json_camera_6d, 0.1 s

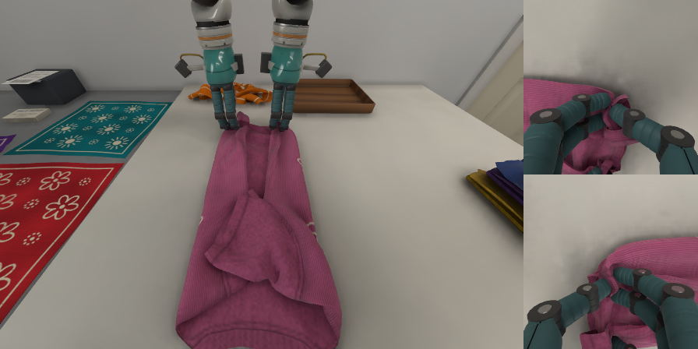R 35 -117 423, -7 73 67, 1 68 -74, 0, tips 0 -7 143, 12 11 145, -12 7 144. L -69 -120 431, 6 72 69, 1 -69 72, 0, tips 0 7 143, 12 -8 145, -12 -10 145. Base. Head 0 45. Camera 1047, 0 -71 -71
{"right": {"position": [0.035, -0.117, 0.423], "rotation": [0.997, 0.047, 0.059, 0.011, 0.677, -0.736], "gripper": 0.000, "thumb": [0.000, -0.007, 0.143], "index": [0.012, 0.011, 0.145], "middle": [-0.012, 0.007, 0.144]}, "left": {"position": [-0.069, -0.120, 0.431], "rotation": [-0.998, 0.033, 0.052, 0.015, -0.694, 0.720], "gripper": 0.000, "thumb": [0.000, 0.007, 0.143], "index": [0.012, -0.008, 0.145], "middle": [-0.012, -0.010, 0.145]}, "base": [0.000, 0.000, 0.000], "head": [0.002, 0.787]}

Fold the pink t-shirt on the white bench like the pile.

{"right": {"position": [0.036, -0.123, 0.413], "rotation": [0.997, 0.048, 0.059, 0.011, 0.675, -0.738], "gripper": 0.000, "thumb": [0.000, 0.001, 0.139], "index": [0.012, 0.003, 0.142], "middle": [-0.012, 0.002, 0.142]}, "left": {"position": [-0.069, -0.127, 0.420], "rotation": [-0.998, 0.033, 0.053, 0.015, -0.693, 0.721], "gripper": 0.000, "thumb": [0.000, 0.000, 0.139], "index": [0.012, -0.001, 0.142], "middle": [-0.012, -0.002, 0.142]}, "base": [0.000, 0.000, 0.000], "head": [0.002, 0.785]}
